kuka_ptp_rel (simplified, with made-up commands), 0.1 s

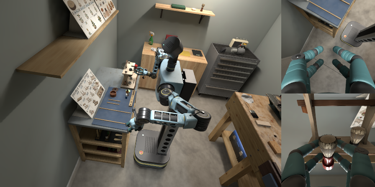R joints 61 83 -148 92 96 97 -96, 341 -505 170, 99 -1 17, 1 100 0, 32, tips 19 -24 131, 19 24 130, -19 20 131, -19 -20 130. L joints 73 135 -68 133 -59 75 -154, 263 419 342, 24 -26 -93, -87 -48 -9, 21, tips 19 18 131, 19 -19 131, -19 -19 131, -19 18 131. Torso joints 814. Base. Camera 240 979 1155, 0 -74 -67, -99 -10 11

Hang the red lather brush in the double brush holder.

R: PTP_REL {A1 -2.77, A2 -0.21, A3 3.97, A4 -0.76, A5 -0.04, A6 -1.11, A7 0.22}
R: GRIP(16.8)
L: GRIP(21.2)
